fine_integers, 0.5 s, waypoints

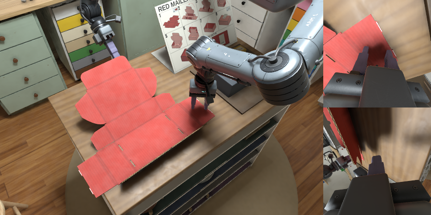R 447 -299 115, -6 72 -69, 5 -69 -73, 0. L 288 64 32, 0 0 -100, -76 65 0, 40. Base. Camera 780 481 787, -37 -51 -78, -81 59 0
44747,-29906,11452,-23290,-875,440,0,28792,6390,3169,13056,-28536,-2,4000,0,0,0

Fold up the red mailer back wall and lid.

44451,-25661,2845,-20934,-809,384,102,28792,6390,3169,13046,-28543,14,4000,-7,-1,-1
